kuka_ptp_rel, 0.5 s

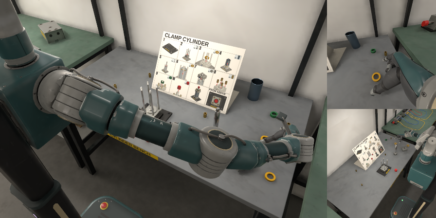R joints 36 67 -48 37 144 -47 -29, 539 -595 53, 29 58 -76, 90 -44 0, 69, tips 15 -11 123, 15 104 124, 6 43 74, -10 40 66, -22 39 59. Torso joints 720. Base. Camera -184 -584 771, 61 42 -67, 53 -85 -6

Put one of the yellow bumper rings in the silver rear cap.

PTP_REL {A1 -1.14, A2 -3.35, A3 1.15, A4 -2.04, A5 -0.10, A6 1.29, A7 -2.21}
GRIP(35.4)
SET_thumb({thumb_x 0.4, thumb_y 17.8, thumb_z 0.1})
SET_index({index_x 0.4, index_y -16.9, index_z 0.0})
